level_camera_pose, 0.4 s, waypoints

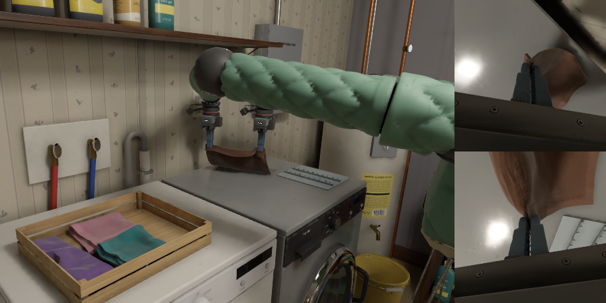R 142 322 1277, -2 100 0, 31 1 95, 4. L -57 328 1330, 0 100 1, 28 -1 96, 4. Base. Camera 449, 1 26 97, 100 -4 0
R535580569498600500531501595004 L486582582500600501528499596004 B500500500

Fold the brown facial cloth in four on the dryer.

R532575561499600500522500598005 L480577568500600501516499599005
